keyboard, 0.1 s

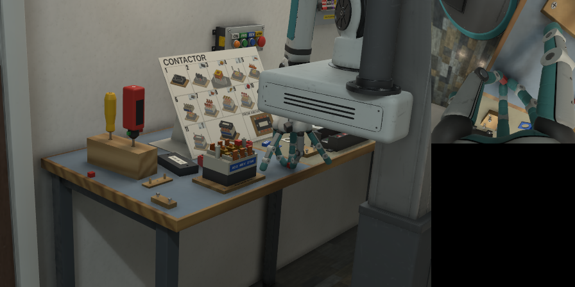R 226 532 1527, 2 100 -7, -38 7 92, 13, tips 0 -14 146, 98 -32 141, 9 12 146, -8 12 146, -101 -32 140. Base. Camera 548, 1 30 95, 100 -4 0

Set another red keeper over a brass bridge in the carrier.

> r2 j1 x13 index -3 1 2
